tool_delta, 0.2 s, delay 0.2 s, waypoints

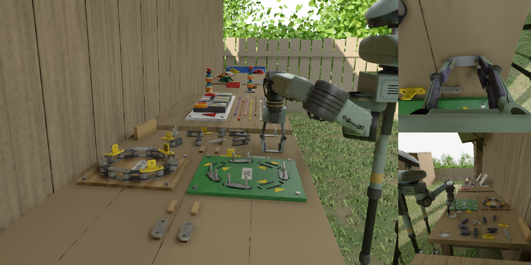R 280 383 1301, 0 100 0, 98 0 -19, 57. Base. Camera 412, 0 25 97, 100 0 0

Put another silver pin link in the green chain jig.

R497500477500500501492 B500500500
